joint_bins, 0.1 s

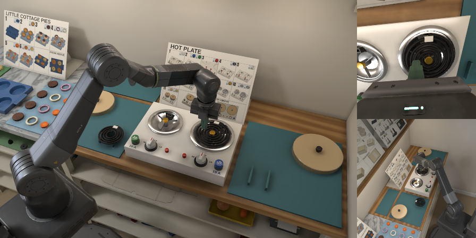R joints 19 53 55 0 71 -36, 645 -275 111, 0 0 -100, 29 -96 0, 0. Torso joints 480. Base. Camera -97 -736 1019, 55 44 -71, 62 -78 -1

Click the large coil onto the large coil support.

128 125 136 128 123 128 1 128 128 128 128
